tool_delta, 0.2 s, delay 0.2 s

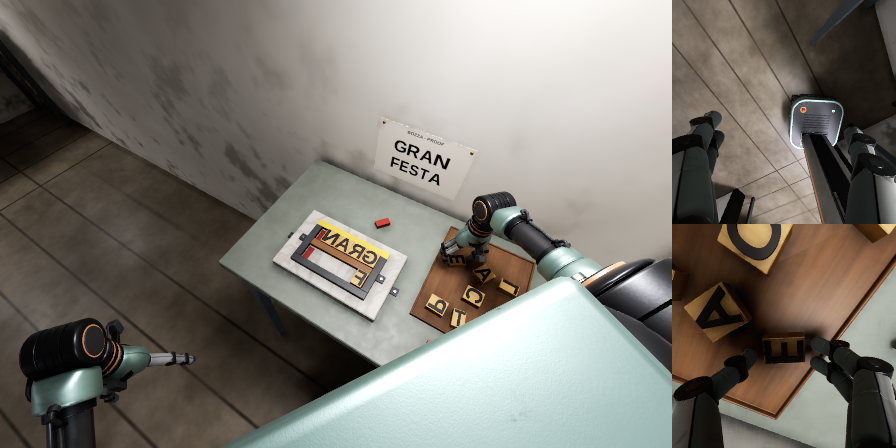R 370 771 430, 0 100 0, -100 0 -1, 57, tips 0 -38 146, 12 37 147, -12 36 147. L -382 675 97, 0 100 0, 91 0 40, 126, tips 0 75 145, 12 -74 147, -12 -74 147. Base. Camera 1676, 0 81 58, 100 0 0

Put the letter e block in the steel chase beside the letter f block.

R501500514500500500501t500500500i500500500m500500500 L500500500 B500500500
